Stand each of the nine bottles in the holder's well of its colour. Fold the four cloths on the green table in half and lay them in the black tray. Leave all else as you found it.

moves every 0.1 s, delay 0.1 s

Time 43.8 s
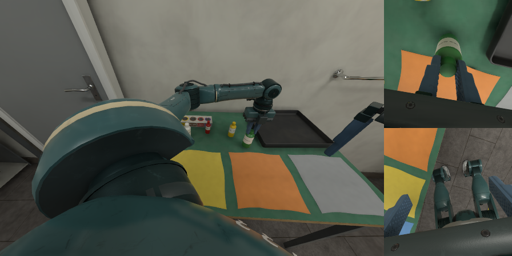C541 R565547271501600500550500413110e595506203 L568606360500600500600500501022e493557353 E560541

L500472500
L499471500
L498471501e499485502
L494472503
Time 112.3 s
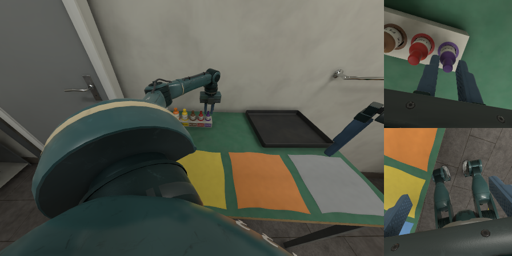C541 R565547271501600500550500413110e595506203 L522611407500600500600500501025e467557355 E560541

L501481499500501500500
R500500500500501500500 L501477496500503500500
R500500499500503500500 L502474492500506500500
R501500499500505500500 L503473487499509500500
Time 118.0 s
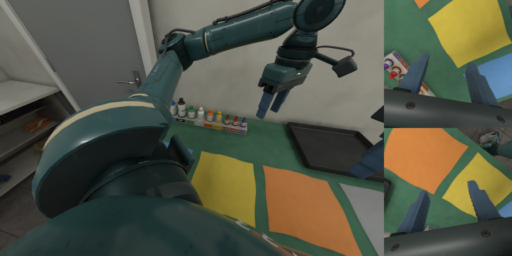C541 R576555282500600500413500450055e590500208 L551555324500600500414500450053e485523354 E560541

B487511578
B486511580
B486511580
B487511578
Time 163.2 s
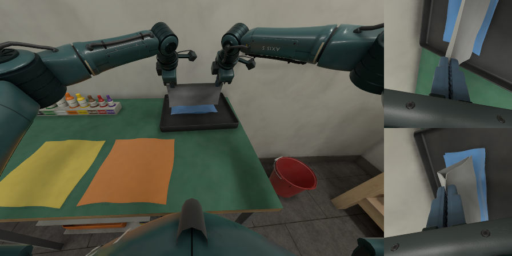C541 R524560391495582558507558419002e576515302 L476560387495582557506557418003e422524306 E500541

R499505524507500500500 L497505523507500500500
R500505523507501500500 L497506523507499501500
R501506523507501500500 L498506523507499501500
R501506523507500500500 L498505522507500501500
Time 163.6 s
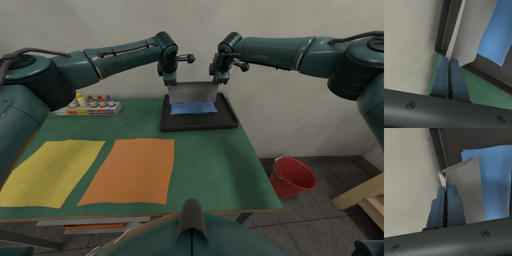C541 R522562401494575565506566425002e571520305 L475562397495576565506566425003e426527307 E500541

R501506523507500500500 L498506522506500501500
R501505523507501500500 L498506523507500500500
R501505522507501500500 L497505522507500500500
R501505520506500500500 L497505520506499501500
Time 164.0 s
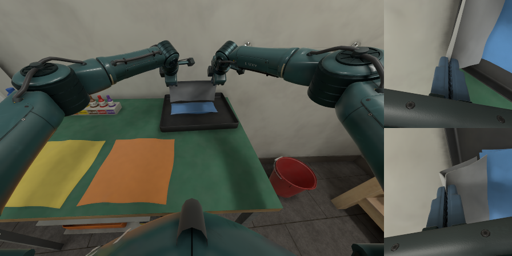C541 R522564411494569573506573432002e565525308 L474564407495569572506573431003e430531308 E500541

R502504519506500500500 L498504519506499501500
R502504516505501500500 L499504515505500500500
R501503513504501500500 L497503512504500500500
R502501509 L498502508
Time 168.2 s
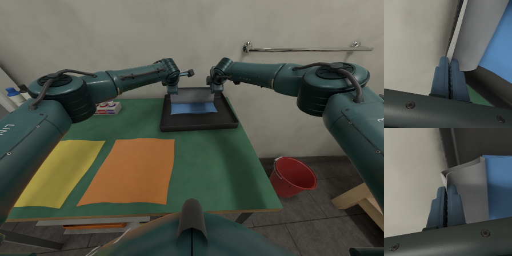C541 R521575414493565576505576435002e565530309 L474575410494565576505576436003e430536309 E500541

R504514488497501500500 L499514488497500500500
R504513488497501500500 L499513487497499500500
R504512487497501499500 L499513487497499500500
R504512487497501499500 L499513488497499500500
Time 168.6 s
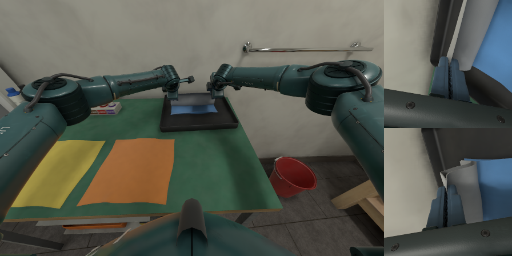C541 R522580409493568573505573432002e568529308 L474580405494567574505574433003e427537308 E500541

R504512488497500500500 L498512488497499500500
R504512489497500500500 L499512488497499500500
R504511489 L499511488
R504511488498501499500 L499511488498499500500
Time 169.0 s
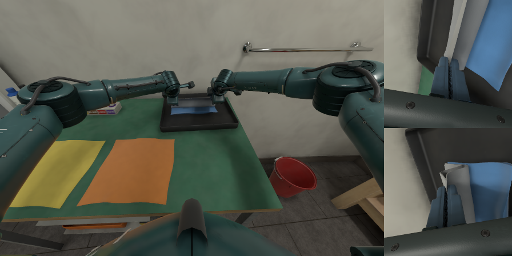C541 R522585404493571570506571430002e571529308 L475585400494570571506571430003e424539308 E500541

R504510488498501499500 L499511488497499500500
R504511488497501500500 L499511488
R504511489497501500500 L499511488498500500500
R504510490 L499510489498500500500
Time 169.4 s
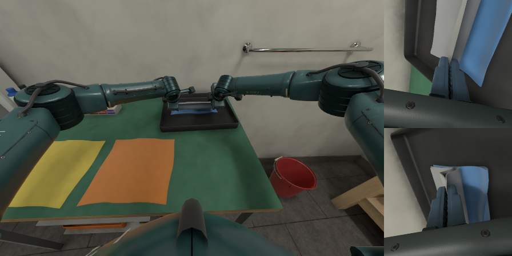C541 R523590399494573568506569428002e574529307 L475590395494572569506569428003e422540308 E500541

R503508491498501499500 L499509490498499500500
R503506493 L499506493498499500500
R503504496 L498504496
hold
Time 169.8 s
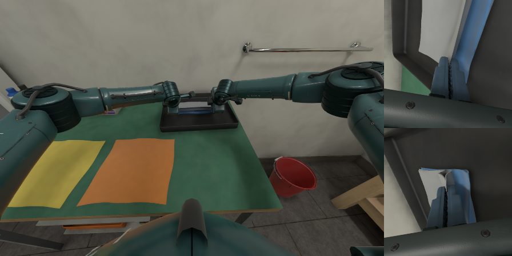C541 R523593395494574567506567426002e575529307 L475593391495573568506568427003e420541307 E500541

R503501499
hold
hold
R503500496 L499501496
R504501493 L499501492
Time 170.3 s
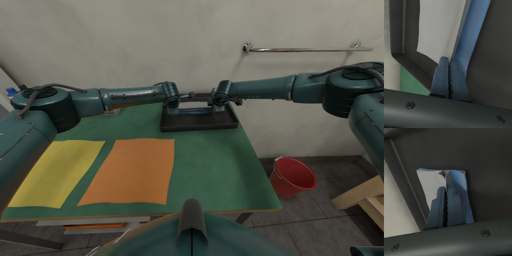C541 R523594395494574567506567426002e576530307 L475594391495574567506568427003e420541307 E500541

R504501492 L499501491
R503501493499501500511 L499500493499499500511
R503500495 L499500494
R501499495500500500512 L501498495500500500515
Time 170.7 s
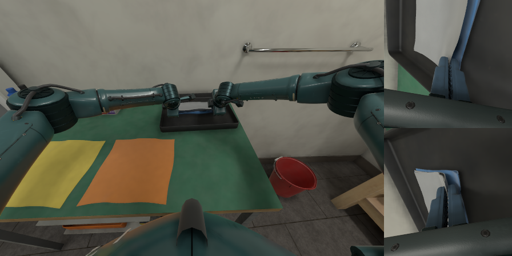C541 R524594392494574567506567426008e578529306 L475594388494574567506567426006e418541307 E500541

R501498495 L501498495e498494499
R501497495 L500498495
R500496493 L501497492
R500496491 L500496491
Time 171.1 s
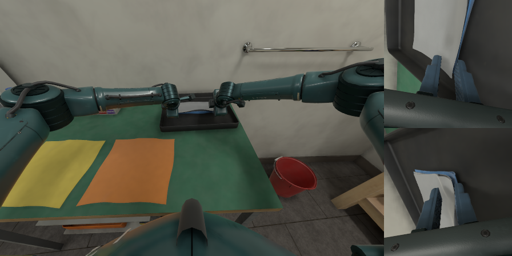C541 R524593390495574567506567426020e579527305 L475593386494574567506567426021e417539306 E500541

R500498493 L500497494
L500499498
R500500500
hold
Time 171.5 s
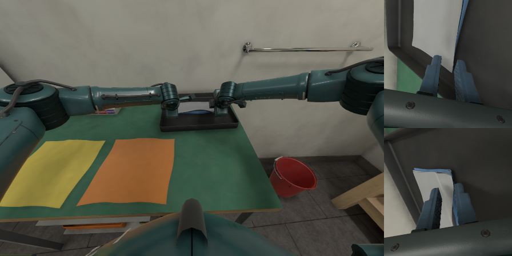C541 R524592387495574567506567426020e581526304 L475592383494574567506567426021e416538306 E500541

hold
R500498498499500500500 L501498498499500500500
R500496496498500500500e499493499 L501496496498500500500
R500491493496500500500 L501492493496500500500
R499488489494500500503 L501488489494500499503
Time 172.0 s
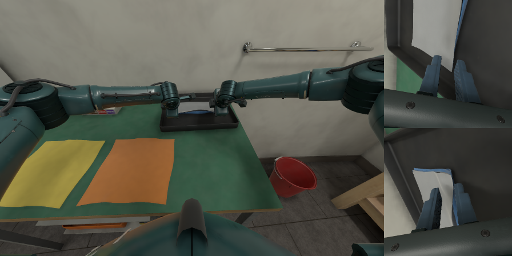C541 R524591386495575566506566425020e581525304 L476591382494575566506566425021e416538306 E500541

R499485485493500499500 L501485486492500499500
R498483482492500499503 L500483483491500499503
R495483479490501499500 L497484479491500499500
R493485475489501499507 L494485476490500499507
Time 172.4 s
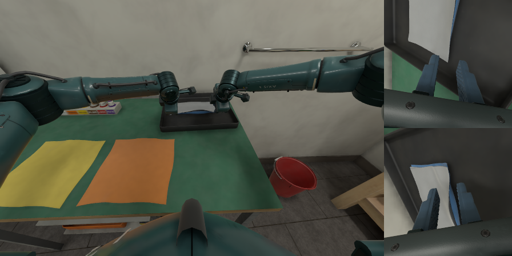C541 R524584379496583556506556418026e582519302 L476584375495583556507556418027e413533304 E500541

R488486471489500500500 L490486472489501499500
R486487468489500500506 L487487468488501499505
R482490466489501499500 L484490467488500499500
R480493466489501499503 L481493467489500500504e479493488
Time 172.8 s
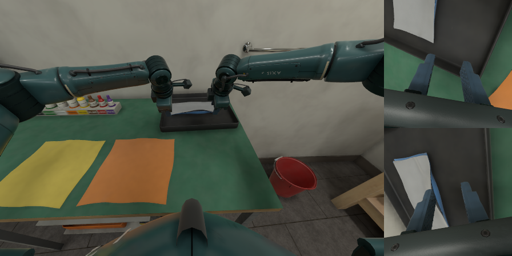C541 R519578366497591542506542409039e581514300 L471578362497591542507542409039e406530301 E500541

R477498467490501499500 L478498468490501500500e476496486
R475501468491501500500 L475502469491501500500e474499484
R472506468491500500500 L472506469491500499500
R472508468492501500505e480497504 L471508470491500500504
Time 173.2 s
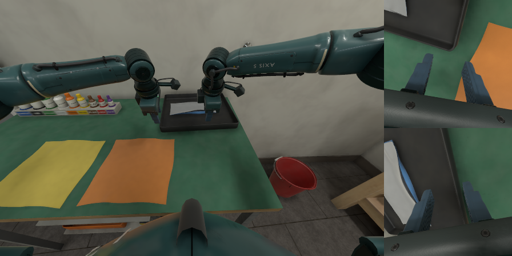C541 R508578351498596528506528404042e574512302 L461578348498596529506529404043e394529294 E500541

R471508468492501500500 L471509470492501500500
R471508469492501500500 L471509470492501500503
R471509469492501500500 L471509470492501500500
R471509469493501500504 L471509471492501500500
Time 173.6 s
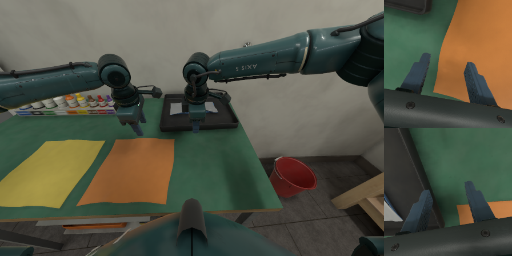C541 R497581338499598518504518402047e567512303 L450581336499598518505518402050e386531287 E500541

R471508468493500500500 L471508470492501499500
R471508468492500500500 L471508470492501499504
R473509472493501500500 L474509473493500500500
R476510475494501500503 L477511476494500500500
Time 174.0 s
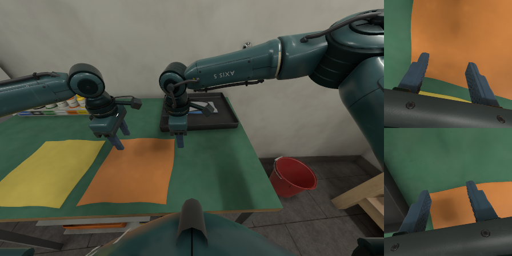C541 R485585324500600507504507400051e557514305 L437585323500600507504507400054e376535275 E500541

R482513480496500500500 L482513481495501500500
R487515486497500500500 L487515486e492503485
R491517490 L491516491
R493517493 L493517493
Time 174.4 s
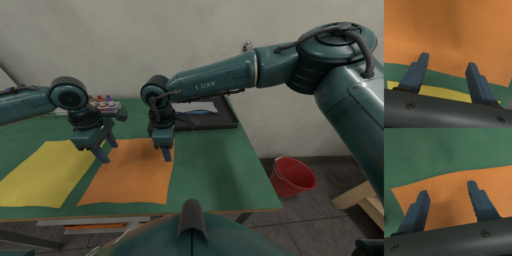C541 R476591315500600499503499400054e548518306 L428591314500600500503500400054e370538265 E500541

R495516495 L495516494
R496513496 L496513495
R498510496 L497510497
R499506498 L498506498
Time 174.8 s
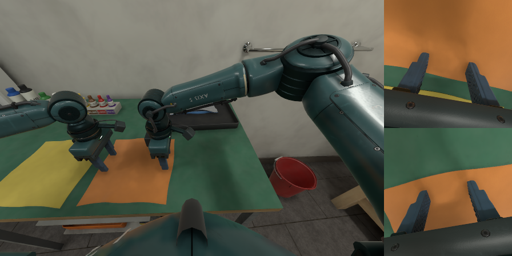C541 R474597312500600499503499400054e546520307 L426597312500600500503500400054e369540262 E500541

L500503499
R500501500 L500501500
hold
R500500500
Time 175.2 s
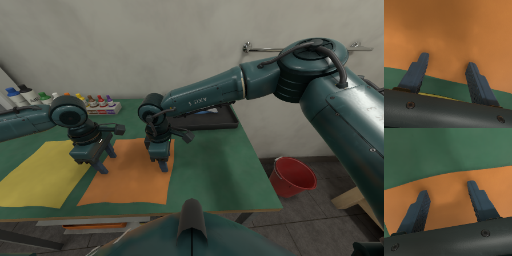C541 R474599312500600499503499400054e546521307 L426599311500600500503500400054e368540262 E500541

Re498497499
R500502500 L500502502
R500505500 L500505504
R500506500 L500506503
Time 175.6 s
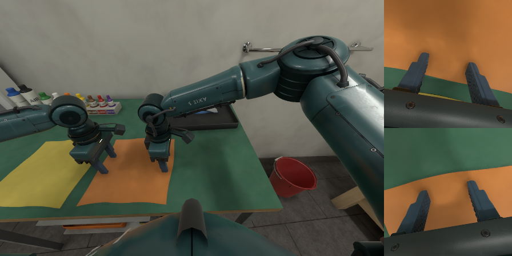C541 R474599312500600499503499400054e545521307 L426599312500600500503500400054e369540262 E500541

R500505500 L500505501
R500504500 L500503500
L500503500499500500500
hold
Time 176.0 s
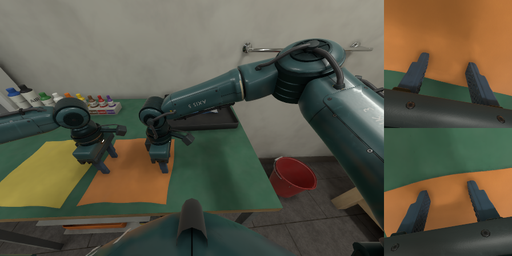C541 R474601312500600500503500400054e545522307 L425601313500600501503501400054e369541263 E500541

hold
R500504500500500500492 L500503500499500500492
hold
R500503500499500500492 L500503499499500500492
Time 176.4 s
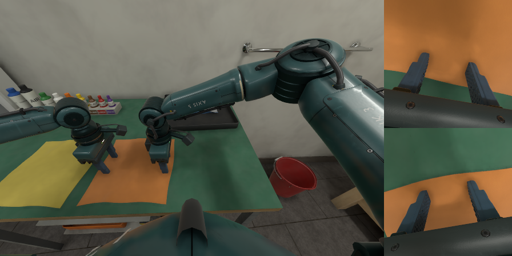C541 R474601312500600500503500400054e545521307 L425601313500600500503500400050e369541263 E500541

R500503500499500500492 L500503498499500500492
L500503498499500500492
R500503499500500500492 L500503498499500500492
L499503498499500500492
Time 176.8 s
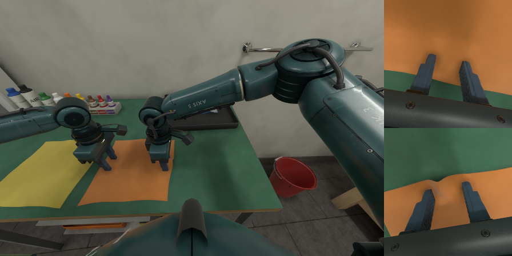C541 R474601312500600500503500400036e545521307 L426601313500600501503501400032e369541263 E500541

R500503499499500500492 L499503498499500500492
L500503499499500500492
R500503499499500500492 L500503499499500500492
L500503499499500500492
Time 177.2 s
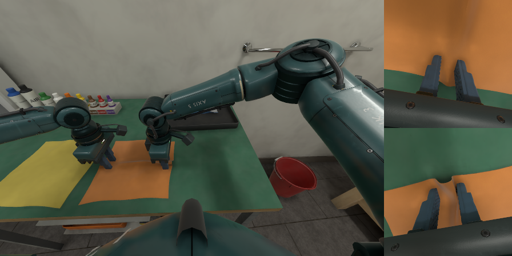C541 R474601312500600500503500400026e545522307 L426601313500600501503501400021e369541263 E500541

R500503499500500500492 L499503499499500500492
hold
R501503499499500499495 L499503498499500500496
hold
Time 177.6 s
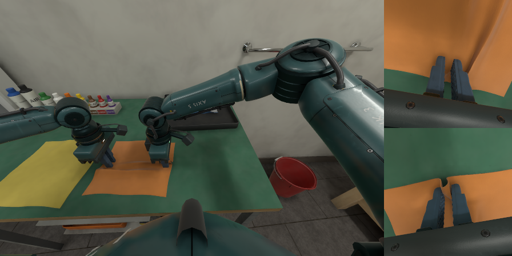C541 R474601312500600500503500400012e545521307 L426601313500600501503501400011e369541263 E500541

R501504499499500499497 L499503499499500500497
hold
R501504499500500500497
hold
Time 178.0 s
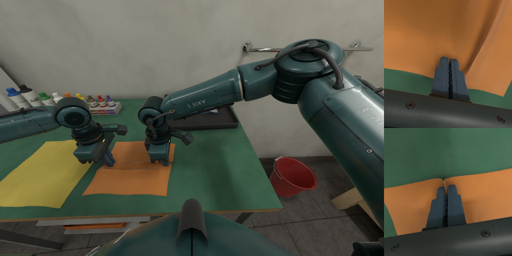C541 R473601312500600500503500400003e544522307 L426601313500600500503500400002e369541263 E500541

L499503499499500500497
R502504499499500499500
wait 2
R501501499 L499500499
R501498499 L499497499
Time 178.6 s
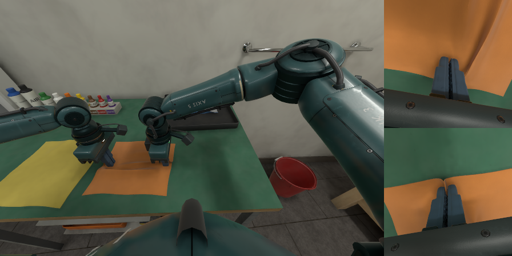C541 R473601312500600500503500400003e545521307 L426601313500600500503500400002e369541263 E500541

R501493499 L499493499
R502489500 L499489499
R501487500 L499488500
R501487500 L499487501
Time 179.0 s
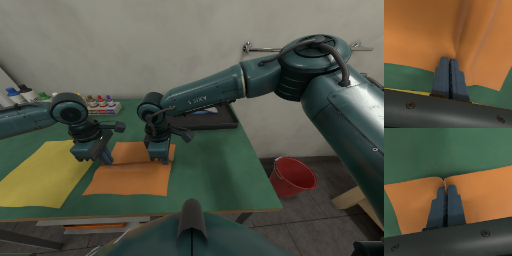C541 R474597312500600500503500400003e545520307 L426597313500600499503499400002e369540263 E500541

R501487500 L499487500
R501488500 L499488500
R501490501 L499490500
R501493501 L500492500
